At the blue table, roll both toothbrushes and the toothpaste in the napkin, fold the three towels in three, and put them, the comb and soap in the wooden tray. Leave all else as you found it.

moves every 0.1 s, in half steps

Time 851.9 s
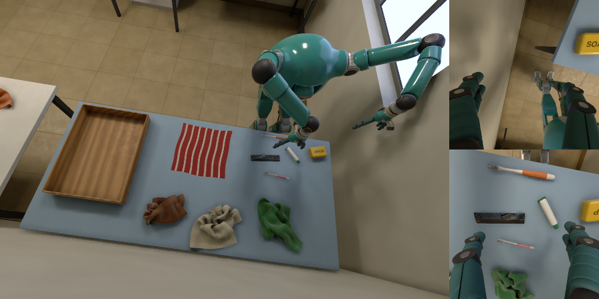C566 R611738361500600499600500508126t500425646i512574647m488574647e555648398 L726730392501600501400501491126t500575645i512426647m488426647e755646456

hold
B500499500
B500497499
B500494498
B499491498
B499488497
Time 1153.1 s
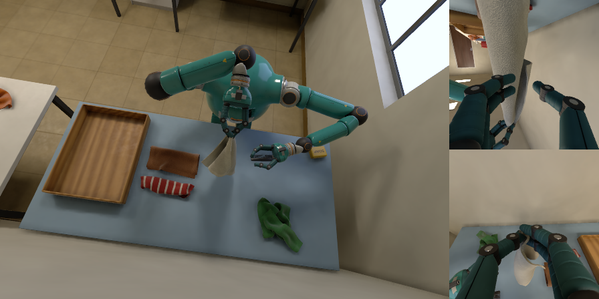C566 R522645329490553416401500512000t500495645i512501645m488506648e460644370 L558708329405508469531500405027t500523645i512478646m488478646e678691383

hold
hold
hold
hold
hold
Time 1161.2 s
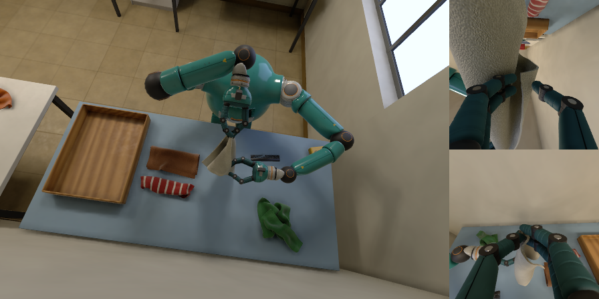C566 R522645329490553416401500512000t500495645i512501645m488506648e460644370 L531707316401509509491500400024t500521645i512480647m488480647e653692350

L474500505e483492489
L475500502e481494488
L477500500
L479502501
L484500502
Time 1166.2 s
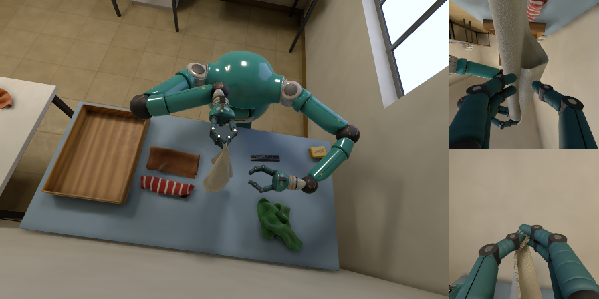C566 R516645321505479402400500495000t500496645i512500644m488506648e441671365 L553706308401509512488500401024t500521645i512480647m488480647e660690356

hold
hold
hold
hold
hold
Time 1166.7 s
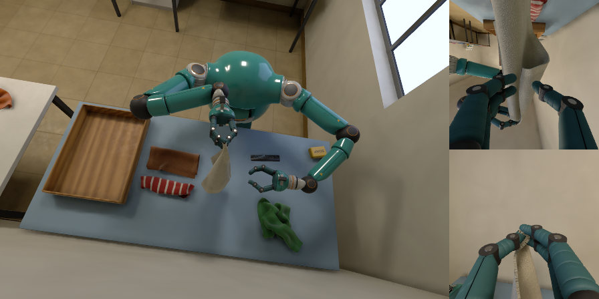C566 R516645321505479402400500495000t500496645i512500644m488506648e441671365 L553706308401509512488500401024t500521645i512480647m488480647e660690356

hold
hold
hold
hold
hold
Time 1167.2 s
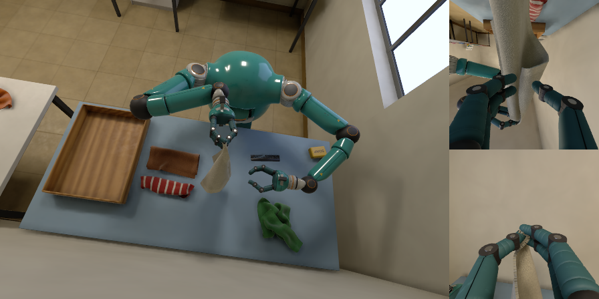C566 R516645321505479402400500495000t500496645i512500644m488506648e441671365 L553706308401509512488500401024t500521645i512480647m488480647e660690356

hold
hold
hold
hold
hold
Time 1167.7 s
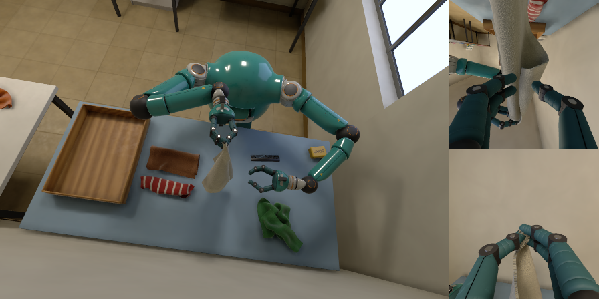C566 R516645321505479402400500495000t500496645i512500644m488506648e441671365 L553706308401509512488500401024t500521645i512480647m488480647e660690356

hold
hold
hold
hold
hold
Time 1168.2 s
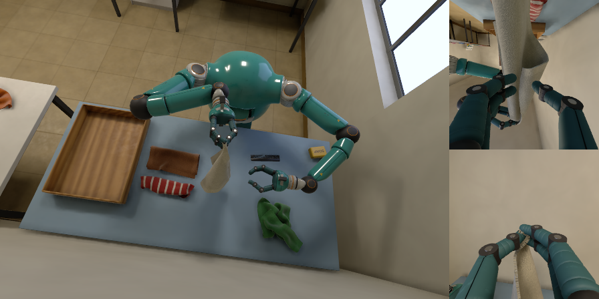C566 R516645321505479402400500495000t500496645i512500644m488506648e441671365 L553706308401509512488500401024t500521645i512480647m488480647e660690356

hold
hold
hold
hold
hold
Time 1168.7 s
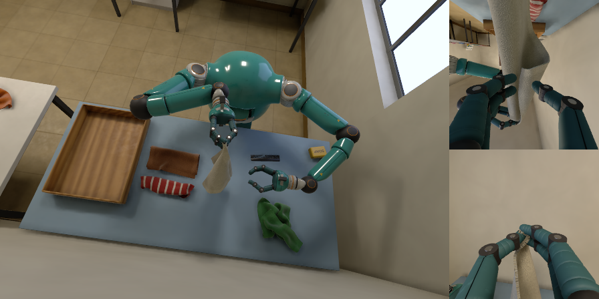C566 R516645321505479402400500495000t500496645i512500644m488506648e441671365 L553706308401509512488500401024t500521645i512480647m488480647e660690356

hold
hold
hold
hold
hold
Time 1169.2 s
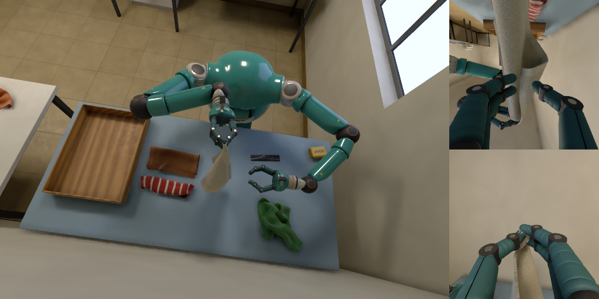C566 R516645321505479402400500495000t500496645i512500644m488506648e441671365 L553706308401509512488500401024t500521645i512480647m488480647e660690356

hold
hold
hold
L499500498489496506500t500505500i500495500m500495500
L497502499477492512500t500513500i500487500m500487500
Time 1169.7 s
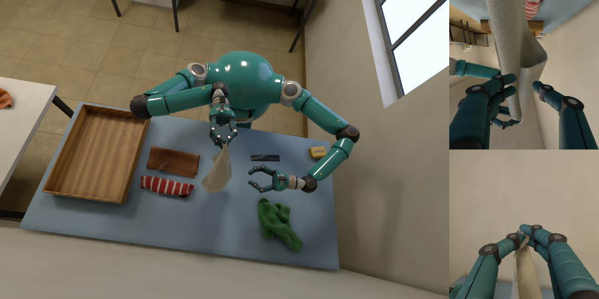C566 R516645321505479402400500495000t500496645i512500644m488506648e441671365 L553706308401507510490494401029t500524646i512477647m488477647e660690356

L496502499474492516500t500515500i500485500m500485500
L496500499474492516500
L496502499474492516500
L494502500473492514500
L493502498473492514500
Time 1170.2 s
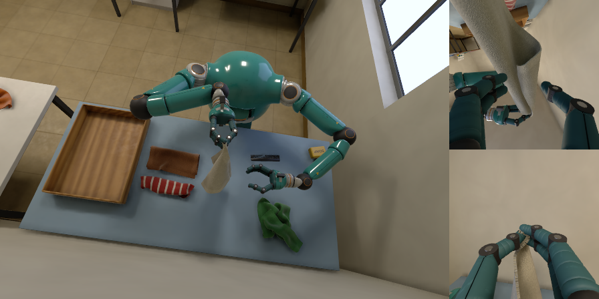C566 R516645321505479402400500495000t500496645i512500644m488506648e441671365 L551706307400495502500467405055t500537645i512464647m488464647e662698358

L493502498474492516500e500530500
L493502498474492516500
L492502496474492516500
L492502496474492516500
L492502496473492514500
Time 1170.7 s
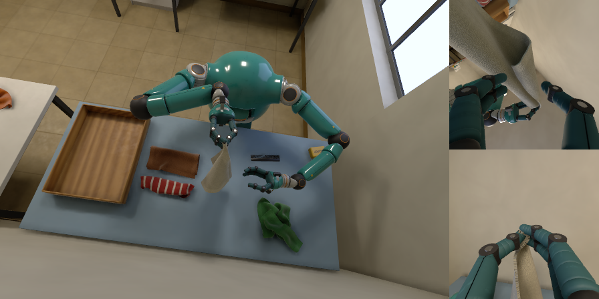C566 R516645321505479402400500495000t500496645i512500644m488506648e441671365 L549706306402481498513445417055t500537645i512464647m488464647e661708358

L492502496473492514500
L492502496474492516500
L491502499474492516500
L491502499473492514500
L492502496474492516500
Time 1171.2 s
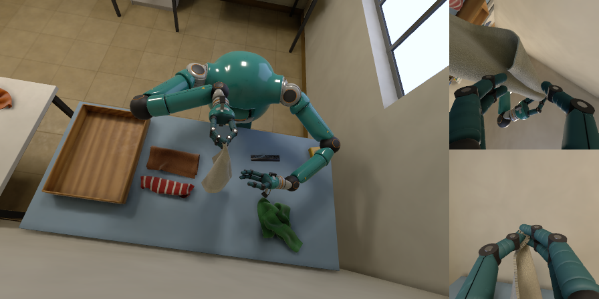C566 R516645321505479402400500495000t500496645i512500644m488506648e441671365 L547706305405468497527428436055t500537645i512464647m488464647e657720357

L492500496474492516500
L492502496473492514500
L492502496474492516500e475532496
L492500496474492516500
L493500498473492514500
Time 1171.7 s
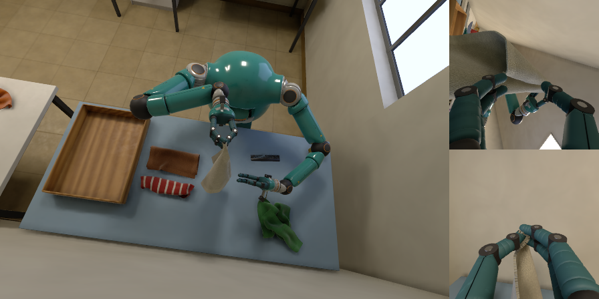C566 R516645321505479402400500495000t500496645i512500644m488506648e441671365 L545706304411455500541419459055t500537645i512464647m488464647e651731356

L495502498475492513500
L494502496476492515500
L494500496474492516500
L495502498473492514500
L495500498474492516500
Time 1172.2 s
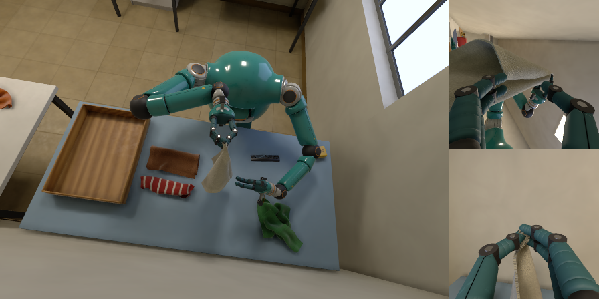C566 R516645321505479402400500495000t500496645i512500644m488506648e441671365 L544707304417444507554417484055t500537645i512464647m488464647e642739355

L496500499476494515500
L497500499486496507500
L499500498494498502500
hold
hold
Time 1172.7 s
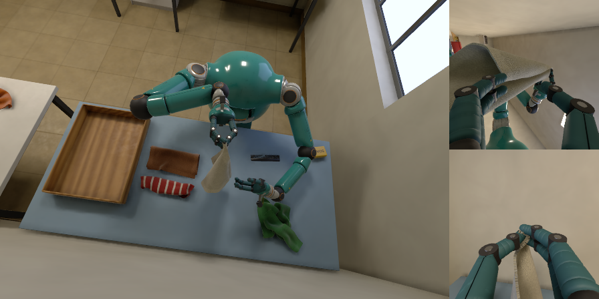C566 R516645321505479402400500495000t500496645i512500644m488506648e441671365 L543707304420441510559419493055t500537645i512464647m488464647e638742355

hold
hold
hold
hold
hold
hold
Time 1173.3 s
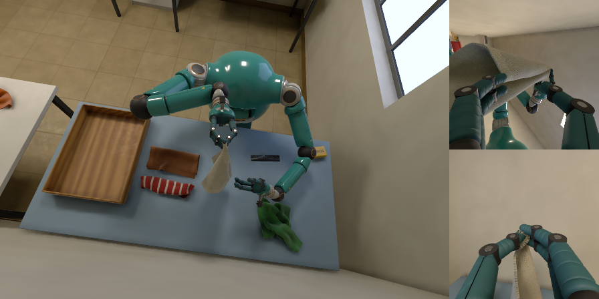C566 R516645321505479402400500495000t500496645i512500644m488506648e441671365 L543707304420441510559419493055t500537645i512464647m488464647e638742355

L486504503
L472508504
L465508504
L465506504
L468504505
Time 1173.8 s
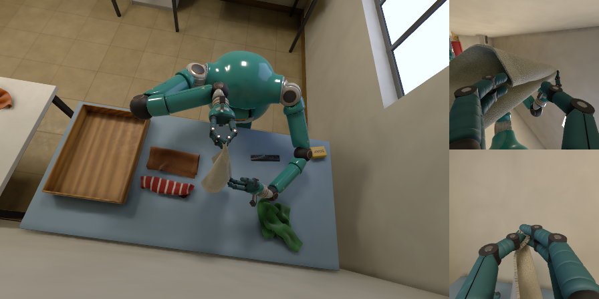C566 R516645321505479402400500495000t500496645i512500644m488506648e441671365 L535708304420441510559419493055t500537645i512464647m488464647e633744353

L470502504
L472500504
L474500505
L480500503
L486500503t500496500i500504500m500504500
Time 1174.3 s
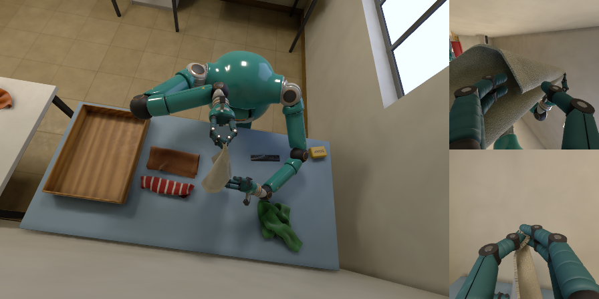C566 R516645321505479402400500495000t500496645i512500644m488506648e441671365 L529708305420441510559419493055t500537645i512464647m488464647e628745352

L492496501t500495500i500505500m500505500
L498492501t500495500i500505500m500505500
L500490500i500503499m500503499
L500490500t500491498i500508498m500507498
L500492500t500495500i500505500m500505500
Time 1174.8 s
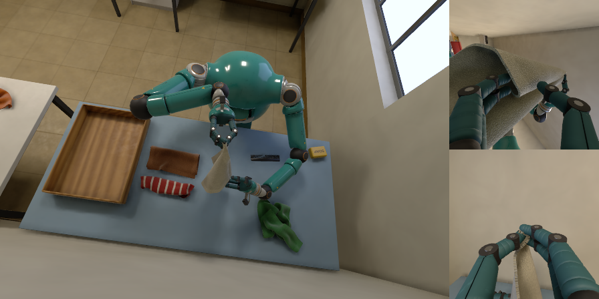C566 R516645321505479402400500495000t500496645i512500644m488506648e441671365 L528706305420441510559419493039t500528645i512472646m488472646e627745352

L500494500t500496500
L502496499t500498501i500503501m500503501e505492496
L502496499t500494499i500505499m500504499
Lt500499500i500502500m500502500
Lt500493498i500505499m500506499
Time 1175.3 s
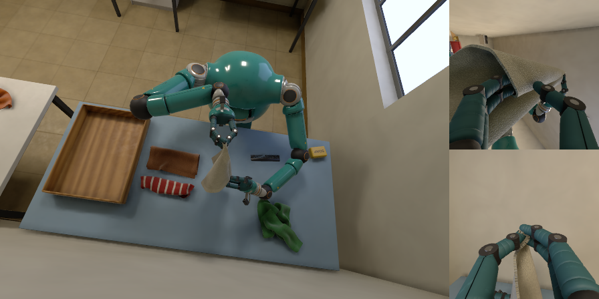C566 R516645321505479402400500495000t500496645i512500644m488506648e441671365 L528705305420441510559419493030t500523645i512477646m488476646e628744351

L500500500t500502501i500499501m500500501
hold
hold
Li500499500m500499500
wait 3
L501500502t500494500i500505500m500505500
L501498502
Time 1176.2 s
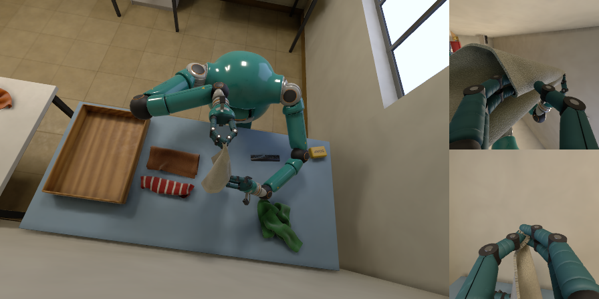C566 R516645321505479402400500495000t500496645i512500644m488506648e441671365 L528706305420441510559419493030t500524646i512477647m488477647e628744351

Lt500494500i500505500m500505500
L502498499t500497499m500502499
L503498501t500488496i500509497m500509497
L503498501t500479491i500516494m500516494
L502500499t500476488i500519492m500519493
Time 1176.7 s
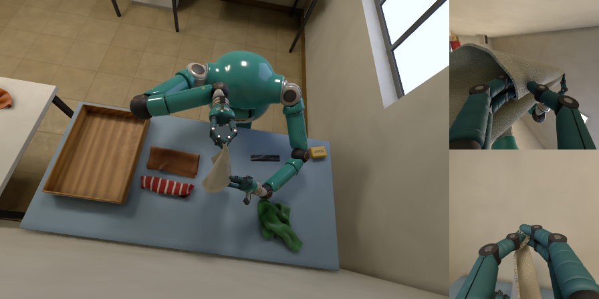C566 R516645321505479402400500495000t500496645i512500644m488506648e441671365 L529705306420441510559419493004t500509642i512488644m488488644e629744351

L502500499t500482491i500515494m500515494
Li500513495m500513495
hold
Lt500485492i500513495m500513495
Li500514494m500514494
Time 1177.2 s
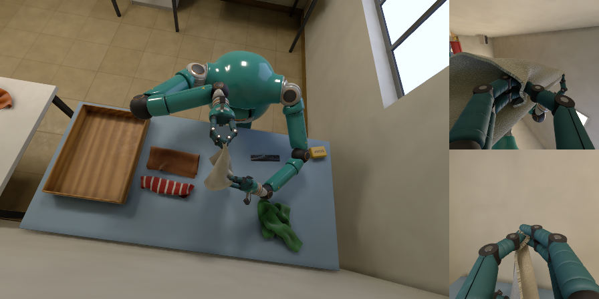C566 R516645321505479402400500495000t500496645i512500644m488506648e441671365 L529705306420441510559419493000t500505641i512491644m488492644e629744351

Lt500484491
hold
Li500514494m500514494
hold
hold
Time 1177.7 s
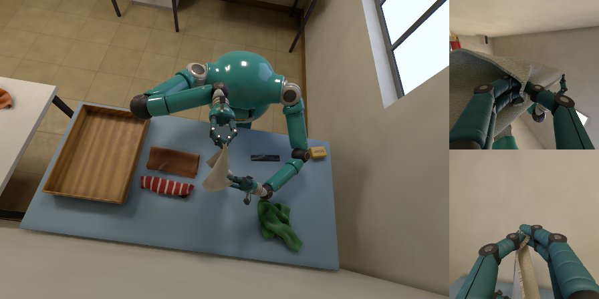C566 R516645321505479402400500495000t500496645i512500644m488506648e441671365 L529705306420441510559419493000t500506642i512492644m488492644e629744351

Lt500483491
R501500502500498500500 L503500501504502499500
R499502509503488501500e477520508 L512496509510504492500i500515494
R495504515503480503500e461538516 L520490514519506487500i500515493m500515493
R492504520503476503500e456548520 L524488519523508486500t500483490
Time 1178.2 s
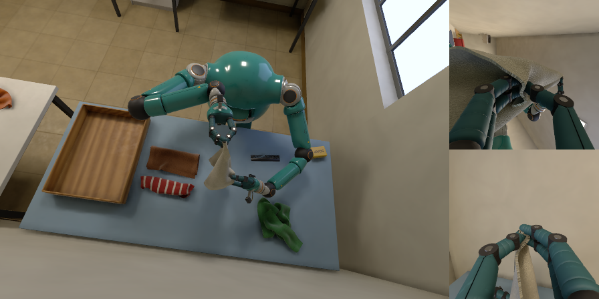C566 R515645323513481403401499487000t500496645i512500644m488506648e437675367 L531704307417444508554417485000t500505642i512492645m488492644e634742352

R493504522503476503500e459546523 L526486520523508486500
R494504519503478503500e464540523 L526488520521508486500
R498502520501478504500e495576491 L526488519517508488500
R503498520499482504500e549622440 L520494514513506489500i500515493
R506490517497486503500e604632415 L516492509510504492500
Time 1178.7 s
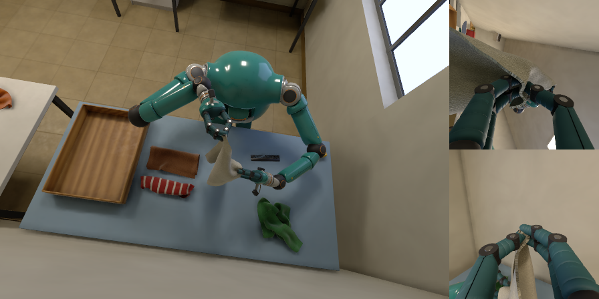C566 R515646329534484407406496466000t500496645i512500644m488506648e435695365 L537701312412453504543416467000t500505642i512492645m488492644e647733355

R499494509498492501500t500525484e639626419 L512494509509504495500
R490508501502496499500e632604447 L512494509507502495500
R489510500504496499500e560552483 L512492509507502495500
R493506505503494501500e486506507 L510494509507502495500
R494502508501492502500e448486521 L510494511507504495500
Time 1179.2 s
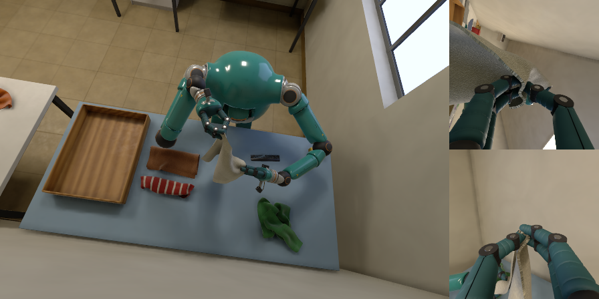C566 R513647330540486410409495460000t500496645i512500644m488506648e455715355 L541699315410457503538417459000t500505642i512492645m488492644e653729357

R495504515503484501500e404472547 L521490516514506491500
R493508524505478502500e372462575 L531484523521506486500
R492510531505476502500e397478575 L533482529523508486500
R494510532503474503500e446508551 L531482529523508486500i500515493
R495510527504474505500e473526531 L533482527523508486500
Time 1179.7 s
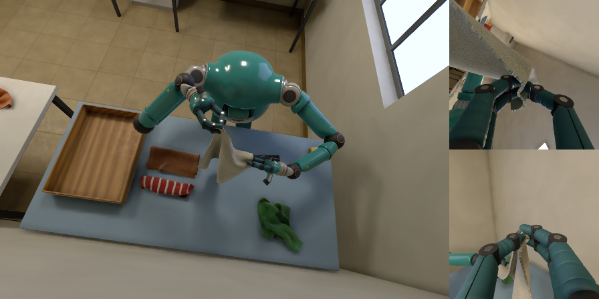C566 R512649337557489419418495443000t500496645i512501645m488506648e431711370 L548695321406467502526423442000t500505642i512492645m488492644e664716363

R493508524504474505500 L531480527523508486500t500483490
R492506526503474503500 L529480528523510486500
R492506526503474503500 L527480529522510484500
R493508524503474503500 L525480529522508484500
R495508523504476505500 L524478532523508486500
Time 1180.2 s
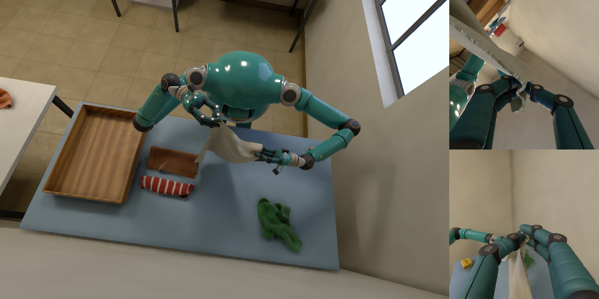C566 R510651344575494435434494425000t500496645i512501645m488506648e428718375 L556690329402481503510435425000t500505642i512492645m488492644e672698372

R496510525504476505500 L525476534523508486500m500516493
R494510525503476503500 L523476534521508486500
R495512527503474503500 L523474536523510486500
R495512527504474505500 L524474538523510486500i500515493
R497514527504474505500 L522474539522508484500t500482490
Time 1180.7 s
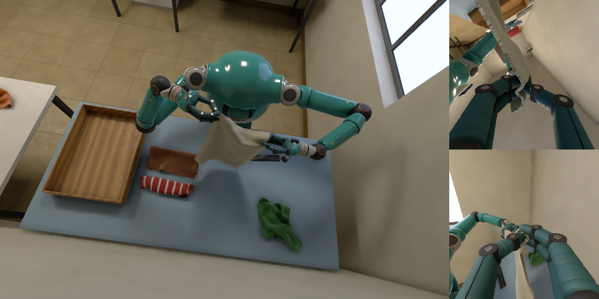C566 R509655352589500454454494411000t500496645i512501645m488506648e429724376 L562683339401492508496452412000t500505642i512493645m488492645e676682383

R497514527503476503500 L522472539522508484500
R496512525503476503500 L522472537523508486500
R495512523504474505500 L520474538523510486500i500516492
R497512522504474505500 L519476536523510486500
R497512520504476505500 L520478531523508486500
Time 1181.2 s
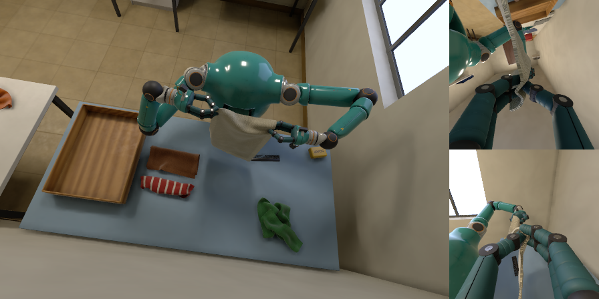C566 R508658359597504476477496403000t500496645i512501645m488506648e432728375 L567676350401504516484474405000t500505642i512492645m488492645e677672395

R497510520504476505500e518506485 L516478528523508486500
R498508518504474505500 L514480527523508486500
R498506513506474504500 L512484521523510486500m500517492
R500506511503476503500 L510486516521508486500
R499504504501486502500 L505492509512504492500
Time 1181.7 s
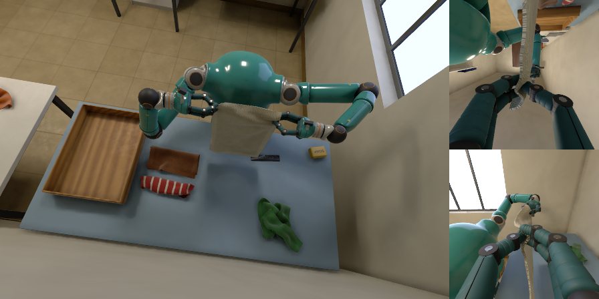C566 R508661364600508500500499400000t500496645i512501645m488506648e437729371 L571671357404513524475498403000t500505642i512493645m488492645e677668399

R500500500501496502500
L500500500500502500500
hold
R500500500
hold
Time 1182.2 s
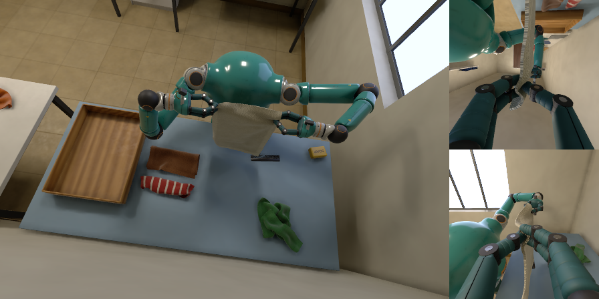C566 R508661364600509502502500400000t500496645i512501645m488506648e437729370 L571671357404514526474500403000t500505642i512493645m488492645e677669398

hold
hold
hold
hold
hold
